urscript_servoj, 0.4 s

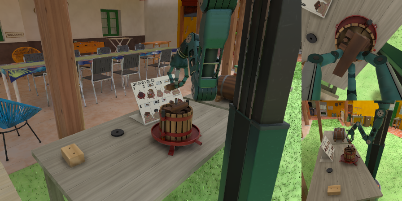R joints 93 6 135 30 -102 154, 124 -335 333, 6 -7 -100, -63 77 -10, 31, tips 0 -31 153, 17 10 152, -18 11 152. Torso joints 836. Base. Camera 370 700 619, -9 -94 -34, -99 10 -1
servoj([1.6263, 0.1069, 2.3502, 0.5193, -1.7830, 2.6897])
rq_move(202)
set_thumb([0.000, -0.031, 0.153])
set_index([0.017, 0.010, 0.152])
set_middle([-0.018, 0.011, 0.152])
set_torso([0.836])
set_base([0.000, 0.000, 0.0000])

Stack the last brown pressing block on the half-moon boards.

servoj([1.5871, 0.0506, 2.2710, 0.4845, -1.6511, 2.6476])
rq_move(228)
set_thumb([0.000, -0.023, 0.150])
set_index([0.014, 0.005, 0.151])
set_middle([-0.017, 0.007, 0.151])
set_base([0.000, 0.000, -0.0004])
